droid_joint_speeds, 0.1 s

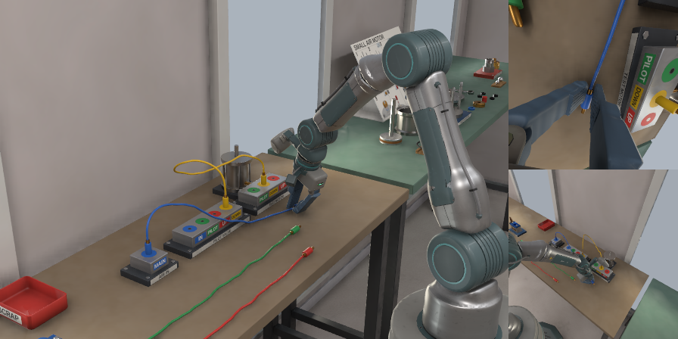R joints 41 21 115 -1 24 87, 452 -365 863, 26 -23 -94, 75 -56 35, 11. Torso joints 46. Camera 169 1268 1664, 21 -90 -39, -97 -23 0

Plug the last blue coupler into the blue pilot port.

[0.00, 0.00, 0.00, 0.00, 0.00, 0.00, 0.94, 0.000]
